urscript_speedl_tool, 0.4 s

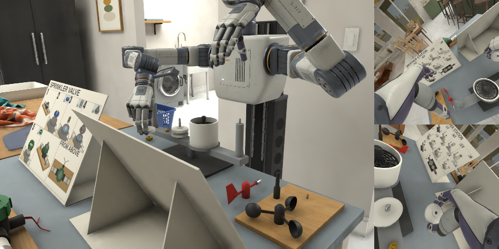R -142 300 965, 0 100 0, -14 0 -99, 52, tips 15 14 124, 24 81 125, 6 81 125, -10 42 56, -22 42 51. L 108 70 809, 0 100 0, 74 0 67, 96, tips 15 12 123, 21 -106 124, 4 -106 125, -13 -107 122, -28 -104 102. Camera 417, -1 29 96, 100 3 0

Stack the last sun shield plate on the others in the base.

speedl(in_tool([0.171, -0.076, -0.093, 0.00, 0.00, 0.00]), a=5) # right
rq_move(156) # right
set_thumb([0.000, 0.000, 0.000]) # right
set_index([0.000, 0.000, 0.000]) # right
set_middle([0.000, 0.000, 0.000]) # right
set_ring([0.000, 0.000, 0.000]) # right
set_little([0.000, 0.000, 0.000]) # right
speedl(in_tool([0.000, 0.000, 0.000, 0.00, 0.00, 0.00]), a=5) # left
rq_move(0) # left
set_thumb([0.000, 0.000, 0.000]) # left
set_index([0.000, 0.000, 0.000]) # left
set_middle([0.000, 0.000, 0.000]) # left
set_ring([0.000, 0.000, 0.000]) # left
set_little([0.000, 0.000, 0.000]) # left
